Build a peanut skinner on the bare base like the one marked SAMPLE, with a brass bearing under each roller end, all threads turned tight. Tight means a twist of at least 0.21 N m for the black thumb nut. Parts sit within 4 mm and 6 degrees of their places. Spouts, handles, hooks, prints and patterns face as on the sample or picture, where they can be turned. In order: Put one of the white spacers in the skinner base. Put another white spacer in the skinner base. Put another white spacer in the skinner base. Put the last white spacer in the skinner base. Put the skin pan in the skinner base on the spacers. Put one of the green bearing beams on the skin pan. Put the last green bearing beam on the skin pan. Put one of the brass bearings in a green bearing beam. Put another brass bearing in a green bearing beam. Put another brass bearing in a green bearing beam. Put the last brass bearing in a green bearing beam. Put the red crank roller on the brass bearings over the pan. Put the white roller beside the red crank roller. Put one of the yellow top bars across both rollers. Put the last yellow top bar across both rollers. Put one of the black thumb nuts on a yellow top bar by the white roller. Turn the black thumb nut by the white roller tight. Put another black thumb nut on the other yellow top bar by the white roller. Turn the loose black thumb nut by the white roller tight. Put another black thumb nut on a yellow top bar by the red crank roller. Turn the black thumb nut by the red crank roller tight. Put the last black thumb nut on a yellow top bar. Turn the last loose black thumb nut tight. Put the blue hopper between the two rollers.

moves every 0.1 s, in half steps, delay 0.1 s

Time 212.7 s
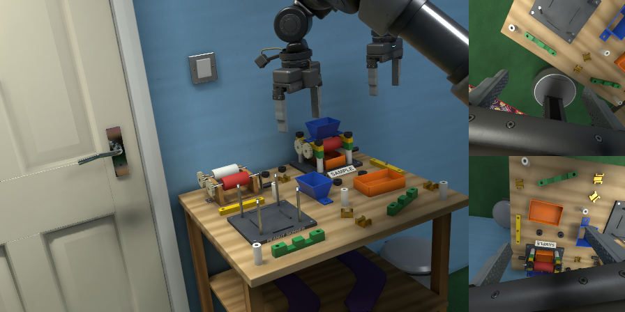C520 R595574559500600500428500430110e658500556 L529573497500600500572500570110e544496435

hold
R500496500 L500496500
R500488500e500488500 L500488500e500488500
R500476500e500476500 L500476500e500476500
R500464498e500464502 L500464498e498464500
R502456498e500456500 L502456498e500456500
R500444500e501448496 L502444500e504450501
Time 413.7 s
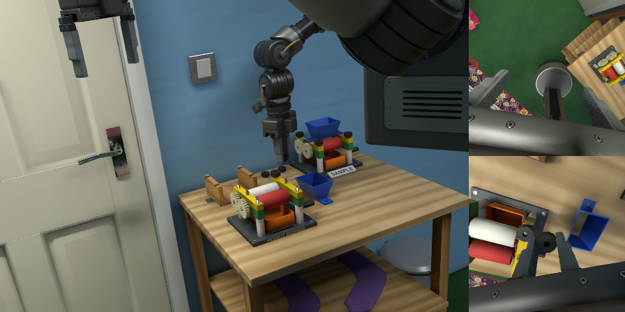C520 R518615552500600500552500585027e564513570 L443524449500600500553500585110e472446392

R415496456500460500500
R417498456500460500500
R417502456500460500500
R423508457500464502500
R432514463502468502500
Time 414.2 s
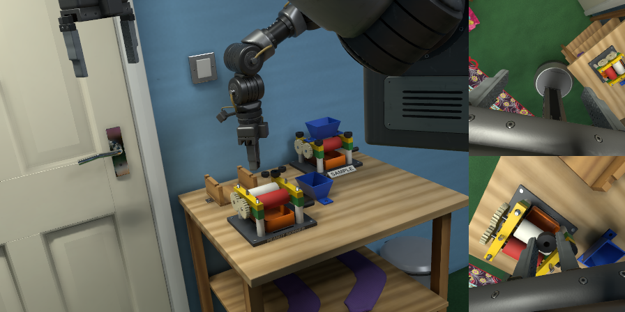C520 R497614541500600500521500598027e546514557 L443524449500600500553500585110e472446392

R452520474502474500500
R472524486500482500500
R489520496
R498510500
hold
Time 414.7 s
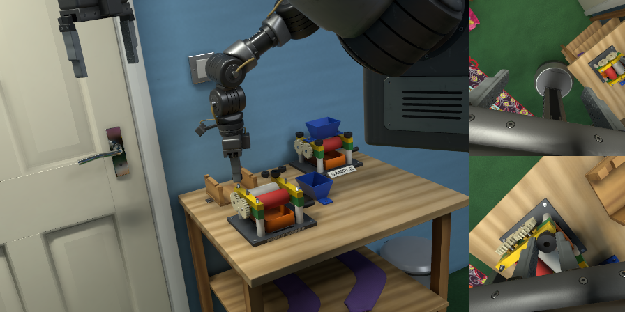C520 R489619537500600500505500600027e539517550 L443524449500600500553500585110e472446392

hold
hold
R500502500
R500504502
R500508502
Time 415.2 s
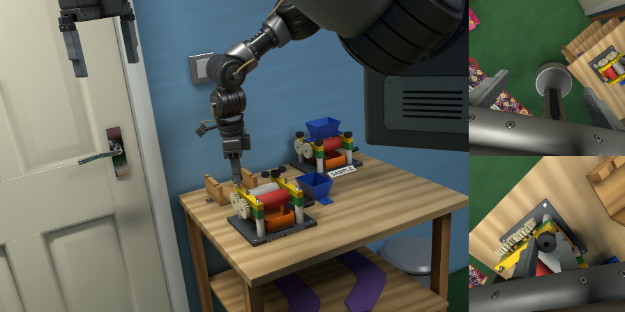C520 R489619537500600500505500600027e539518550 L443524449500600500553500585110e471446392

R500512500
R500514500
R500514500
hold
hold
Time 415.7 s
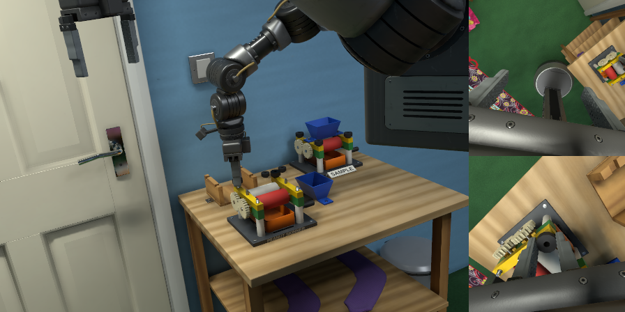C520 R489622537500600500505500600027e539520549 L443524449500600500553500585110e471446392

hold
hold
hold
R498500500500544500500
R498500500500588500500e505518503
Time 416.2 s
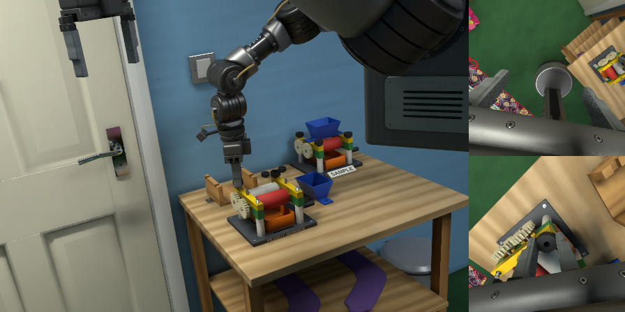C520 R489622537500600500522500597027e539520549 L443524449500600500553500585110e471447392

R498500500500614500500
R498500500502618500500
R498500500502620500500
R498500500500620500500
R498500500500620500500
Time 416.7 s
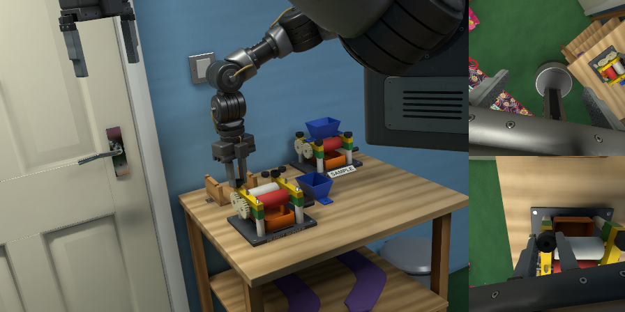C520 R489622537500600500590500544027e541527550 L443524449500600500553500585110e472447392

R498500500500620500500e506520499
R498500500500618500500
R498500500500618500500e504512499
R498500500502618502500e504508501
R498500500502618500500e500502498
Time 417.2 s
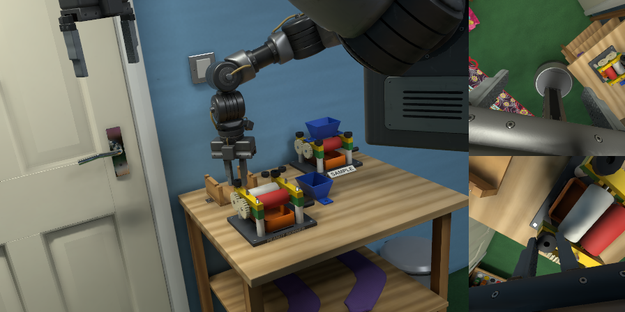C520 R489623537500600500580500440027e542531550 L443524449500600500553500585110e472446392

R500500500500618500500e500500500
R500500500500618502500e498500502
R500500500502618502500e500496502
R500500500502618502500
R500500500500618500500e500502500
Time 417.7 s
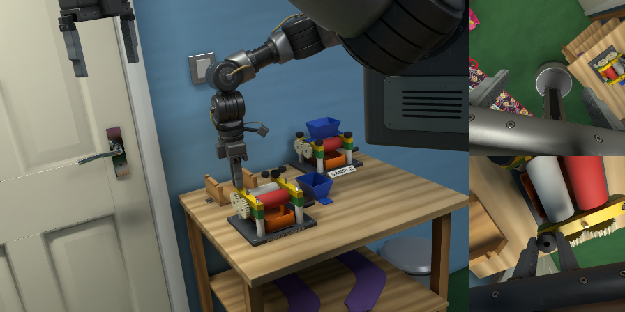C520 R489623537500600500493500400027e543531550 L443524449500600500553500585110e471446392

R500500500500618500500e496504497
R500500500500618500500
R500500500500610500500
R500500500500574500500
R500500500500532500500
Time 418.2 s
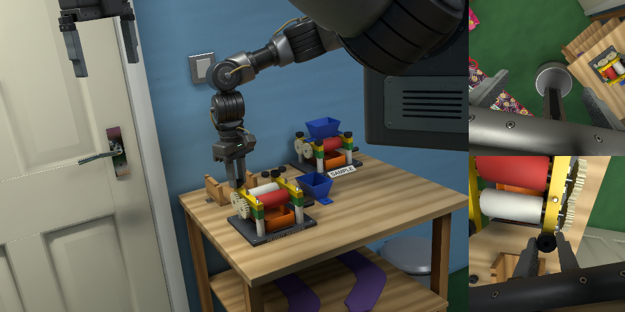C520 R489623537500600500424500436027e543534550 L443524449500600500553500585110e471446392

hold
hold
hold
R498500500500500500514
R498500500500492500500
R498500500500454500500
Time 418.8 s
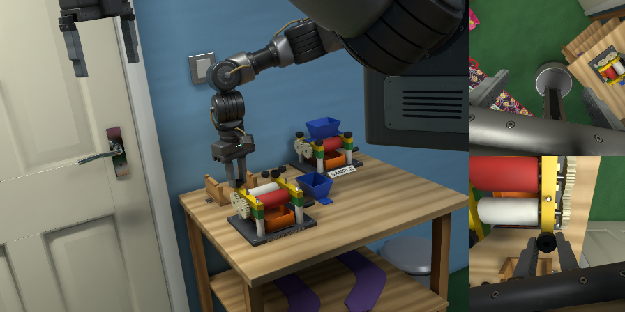C520 R488623537500600500425500434041e543534550 L443524449500600500553500585110e471446392

R500500500500412500500e493476503
R502498498500386500500
R502498500500378500500
R500498500500378500500
R500500500500378500500
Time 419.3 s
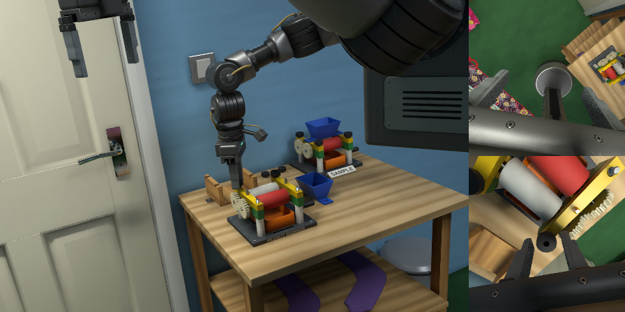C520 R488623537500600500500500400041e542529550 L443524449500600500553500585110e472447392

R500500500500378500500e490470498
R500500498500378498500
R500498500500378500500
R500500500500378500500
R502500500500380500500e489468494
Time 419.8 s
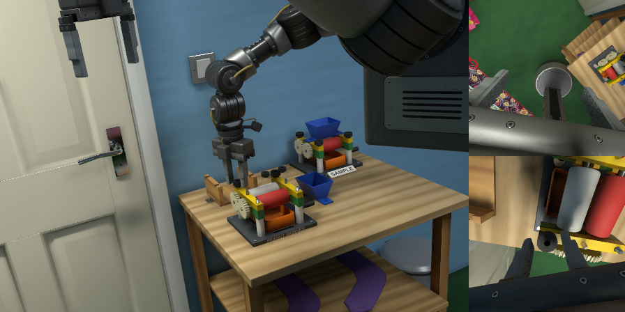C520 R488623537500600500591500458041e540522549 L443524449500600500553500585110e472447392

R500500500500378500500
R500498500500378500500
R500500498500380500500
R500498498500380500500e491484494
R502500500500380498500e497494495
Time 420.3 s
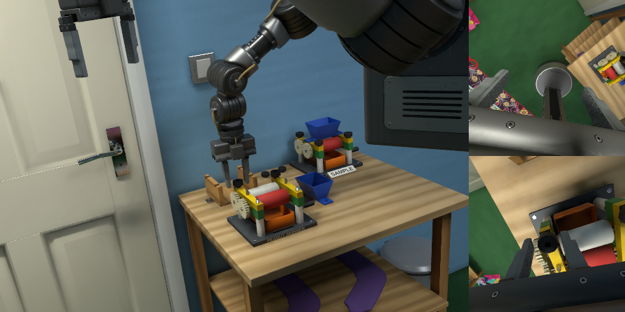C520 R488623536500600500582500557041e537515547 L443524449500600500553500585110e471446392

R502500502500378498500e500506500
R500500500500378500500e502504502
R500500500500378500500e502502502
R500498500500378500500e500500502
R500500500500378500500e500498500
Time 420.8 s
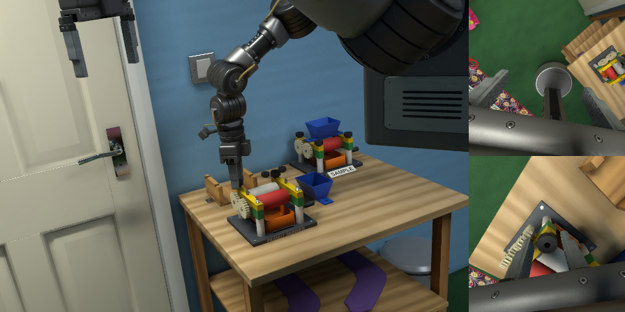C520 R489623537500600501504499600041e537516547 L443524449500600500553500585110e472447392

R500498500498378500500e500502502
R500500500498378500500e502498500
R502500500500380498500e500498498
R500500500500378500500e498500500
R500500498500378500500e500500500
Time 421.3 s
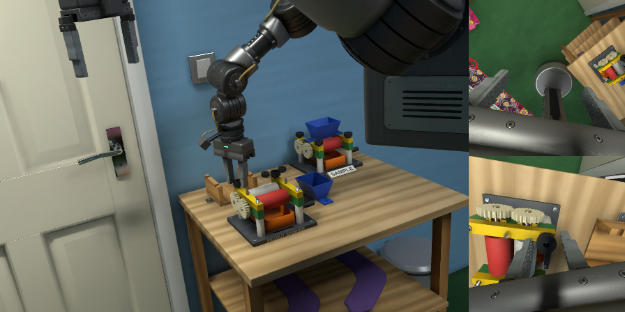C520 R489623537500600500411500546041e537515547 L443524449500600500553500585110e472447392

R500500500500378500500e500498500
R502500500500386500500
R500498500500424500500
hold
R500500498
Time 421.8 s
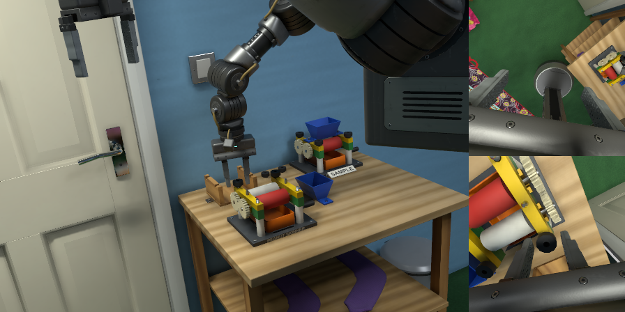C520 R489622537500600500401500483041e536514546 L443524449500600500553500585110e472447392

R502500500500500500500
hold
hold
R500500500500502500477
R500500500500508500500
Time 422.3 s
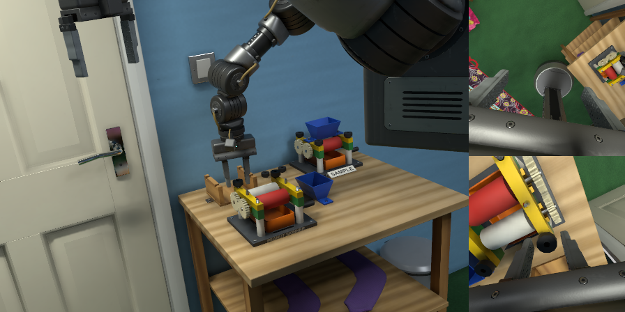C520 R489622537500600500401500484031e536514546 L443524449500600500553500585110e472447392

R500500500500546500500
R500500500500588500500
R500500500500614500500
R500500500500620500500
R500500500500622500504
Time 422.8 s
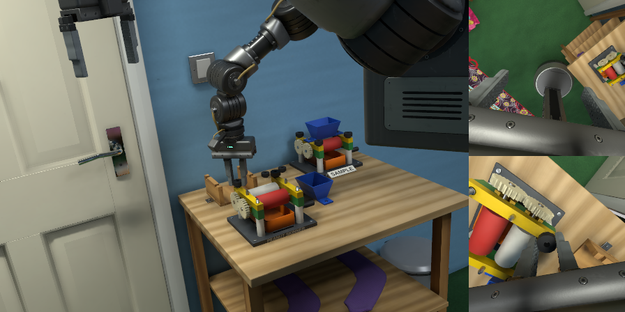C520 R489622537500600500419500558026e538519548 L443524449500600500553500585110e472447392

R500500500500620500500
R500500500500620500500
R500500500502620500500
R500500500502620500500
R500500500502620500500
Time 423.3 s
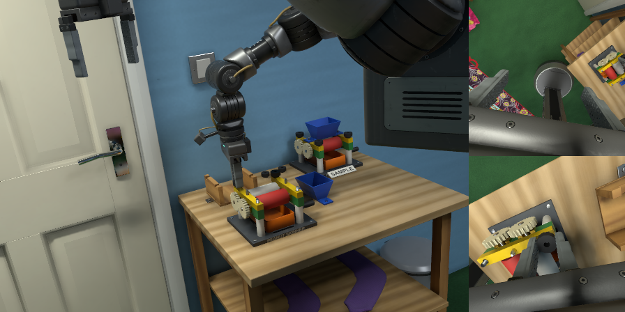C520 R489623537501600500507500600026e541526550 L443524449500600500553500585110e472447392

R500500500502620500500
R498500500502622500500
R500500500502620500500e506516499
R500500500502620500500e502508498
R500500500502620500500e502498500
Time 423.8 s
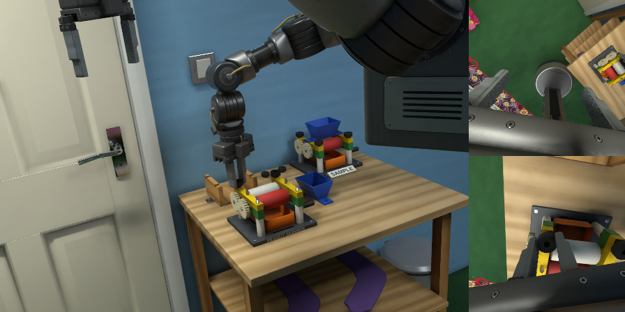C520 R489623537501600500584500555026e542531550 L443524449500600500553500585110e472447392

R500500500502620500500
R498500500502620500500e496498497
R498500500502622500500e498498498
R498500500502622500500e496496497
R498500500502622500500e502496500
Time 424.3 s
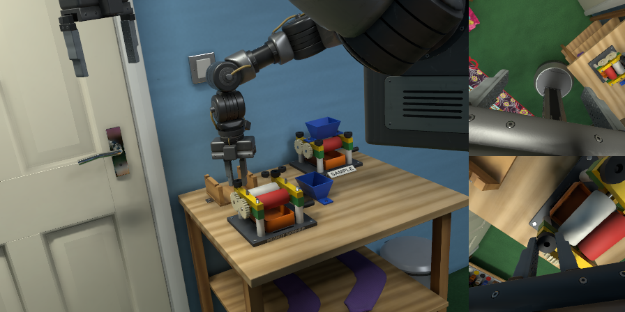C520 R489623537500600500585500448026e542531550 L443524449500600500553500585110e471447392

R498500500502620500500
R498500500502620500500e502498500
R498500500502620500500e498498498
R498500500502620500500e502494500
R498500500502622500500
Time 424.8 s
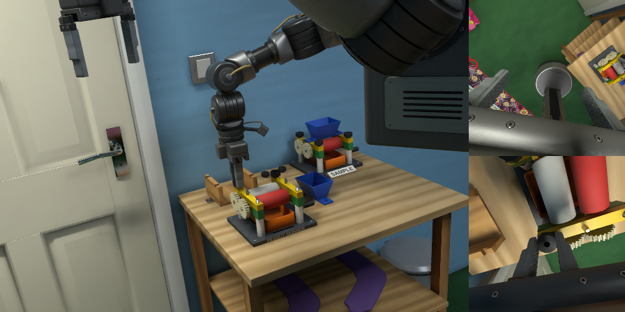C520 R489623537501600500511500401026e542531550 L443524449500600500553500585110e471446392

R498500500502622500500e504500501
R498500500502622500500
R498500500502612500500
R498500500502574500500
R498500500502532500500
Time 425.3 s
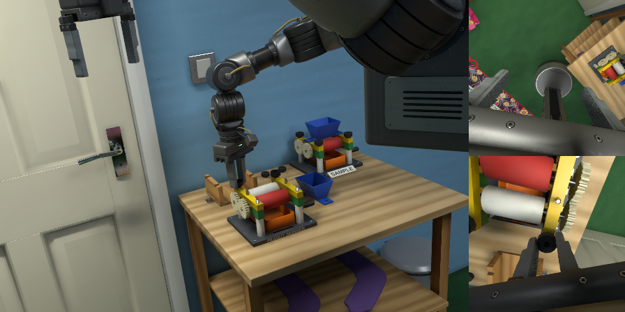C520 R489623537501600500426500433026e543534550 L443524449500600500553500585110e472447392

hold
hold
R498500500502500500515
R498500500500492500500
R500500500500454500500
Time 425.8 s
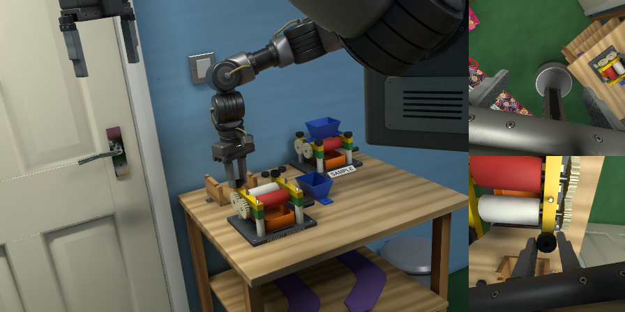C520 R489623537501600500426501433041e543534549 L443524449500600500553500585110e472447392

R502500500500410500500e495480503
R502500500500386500500
R500500500500380500500
R500500500500380500500e492472500
R500500500500378500500
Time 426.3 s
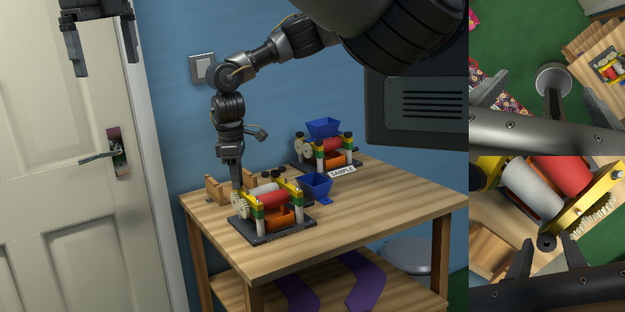C520 R489623537500600501505501400041e542529550 L443524449500600500553500585110e471447392

R500498500500378500500
R500498498500378500500
R502500498500378498500e491468494
R500500500500380498500
R500500500500380500500
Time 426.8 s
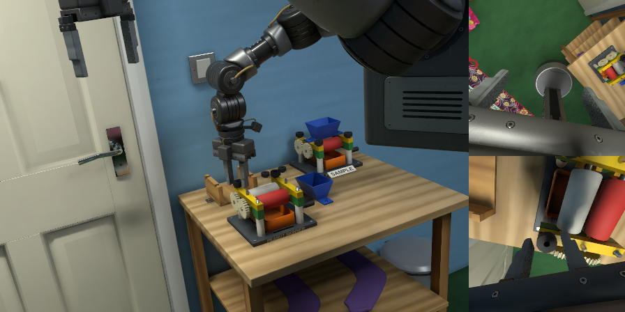C520 R489623537500600501588500452041e539522549 L443524449500600500553500585110e472447392

R500498500498380500500
R502500500500380500500
R500498502500380500500
R500500500500380500500e497486495
R500498500500378498500e497494495
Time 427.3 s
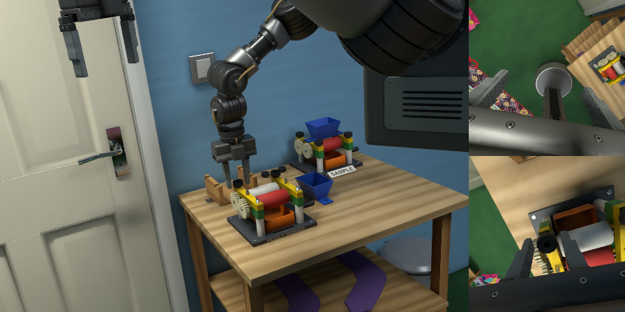C520 R489623537500600500586500550041e537516547 L443524449500600500553500585110e472447392

R500500498500380500500e496500499
R500500500500380500500e498498500
R500500500500378500500e500498500
R500500500500378500500e502498500
R500500500500380500500e500504502
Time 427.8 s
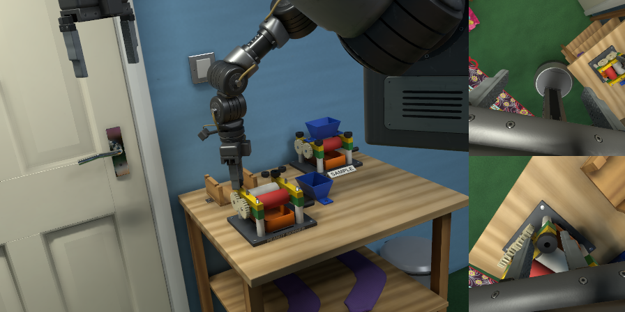C520 R489623537500600501501499600041e537516547 L443524449500600500553500585110e471447392

R502500500500380498500e500504500
R502500500500380498500e498498498
R500498500498380500500e498496500
R500500500498380500500e500504502
R500500500500378500500e502504502
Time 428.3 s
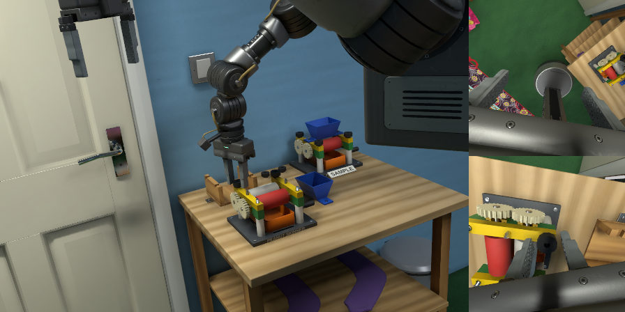C520 R489623537500600500415500553041e537516547 L443524449500600500553500585110e471446392

R500500500500380500500
R500498500500386500500e493486494
R500498500500424500500
hold
R500500500500494500500
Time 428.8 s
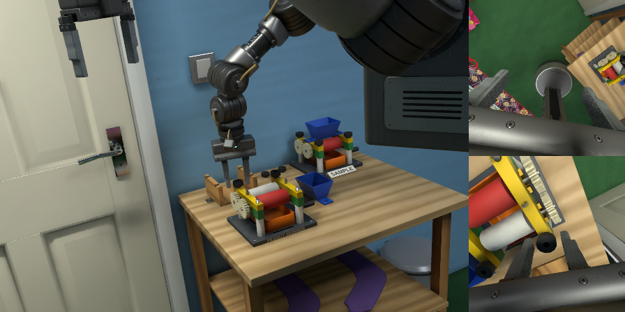C520 R489623537500600500402500482041e536514546 L443524449500600500553500585110e471447392

hold
hold
R500500500500502500477
R500500500500508500500
R500500500500546500500
R500500500500588500500
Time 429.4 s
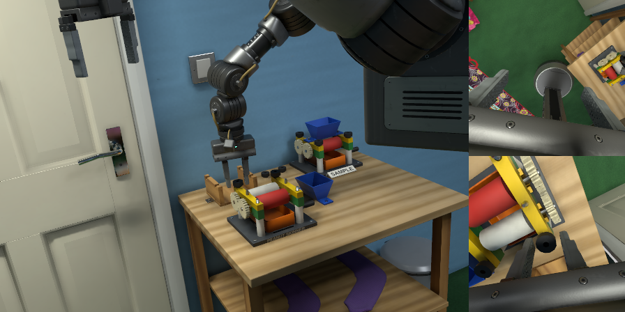C520 R489623537500600501400500501027e536515547 L443524449500600500553500585110e471447392

R498500498500614500500
R498500498500622502500
R498500500500622502500
R498500500500622502500
R498500500502622500500
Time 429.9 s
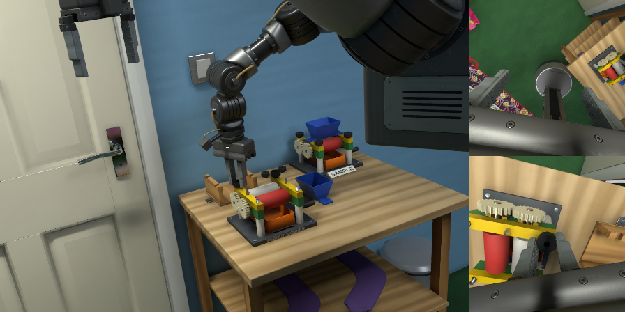C520 R489623537500600500440500580027e539522549 L443524449500600500553500585110e471447392

R498500500502622500500
R498500500500620500500
R498500500500620502500
R498500500502620502500
R498500500502620502500
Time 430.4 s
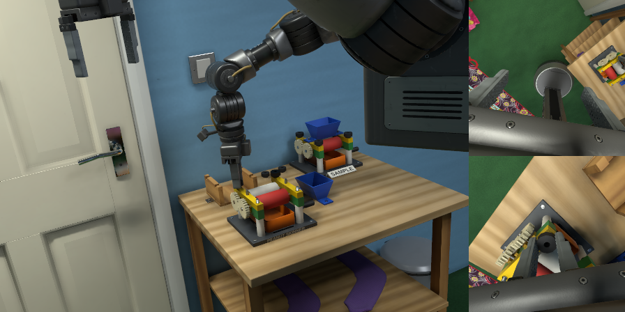C520 R489623537501600500537500593026e542529550 L443524449500600500553500585110e471447392

R498500500502622502500e506518501
R498500500502622500500e502506498
R498500500502622500500e496498497
R498500500502620500504
R498500500502620500500e500496500
